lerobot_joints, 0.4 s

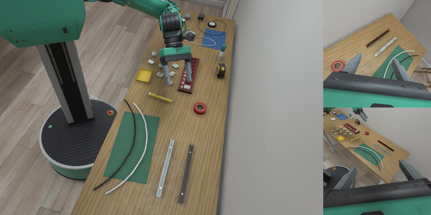R joints 55 40 -28 102 -71 86 -58, 578 -158 1224, -2 85 -53, 94 19 28, 110. L joints -28 50 35 142 51 -74 -149, 429 433 1064, 71 -4 -70, 8 -99 14, 79. Torso joints 719. Camera 978 116 1695, -56 26 -79, 34 94 8
{"right_j1.pos": 54.6, "right_j2.pos": 40.4, "right_j3.pos": -28.1, "right_j4.pos": 101.6, "right_j5.pos": -71.3, "right_j6.pos": 85.9, "right_j7.pos": -58.5, "right_grip.pos": 100, "left_j1.pos": -28.1, "left_j2.pos": 50.0, "left_j3.pos": 35.2, "left_j4.pos": 141.9, "left_j5.pos": 51.5, "left_j6.pos": -73.9, "left_j7.pos": -149.1, "left_grip.pos": 72, "t1.pos": 718.6}

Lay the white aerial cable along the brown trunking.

{"right_j1.pos": 54.4, "right_j2.pos": 40.4, "right_j3.pos": -28.1, "right_j4.pos": 101.6, "right_j5.pos": -71.3, "right_j6.pos": 85.8, "right_j7.pos": -58.6, "right_grip.pos": 100, "left_j1.pos": -27.9, "left_j2.pos": 48.2, "left_j3.pos": 16.5, "left_j4.pos": 139.8, "left_j5.pos": 38.7, "left_j6.pos": -68.3, "left_j7.pos": -152.4, "left_grip.pos": 41, "t1.pos": 719.7}
